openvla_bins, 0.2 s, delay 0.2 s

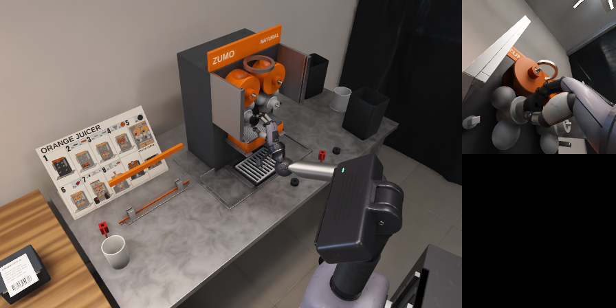R 89 -122 1248, -67 -50 55, 25 -85 -47, 26, tips 12 17 104, 20 56 105, 5 57 105, -9 34 52. Base. Camera 1775, 0 -74 -68

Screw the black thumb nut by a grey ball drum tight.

128 129 128 77 88 172 37 128 128 128 128 127 128 128 128 128 128 128 127 128 128 128
